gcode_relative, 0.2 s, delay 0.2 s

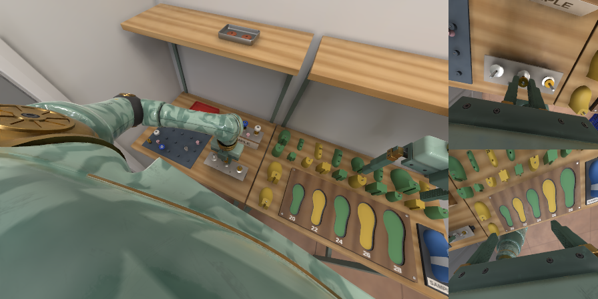R 405 -242 292, 0 0 -100, 0 -100 0, 110. L 337 179 76, 0 0 -100, 11 -99 0, 20. Base. Head 32 59. Camera 94 36 631, 43 27 -86, 54 -84 0

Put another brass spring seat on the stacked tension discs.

T2 G91 G1 X0.1 Y0.4 Z-3.2 A0.0 B0.0 C0.0 S10.0
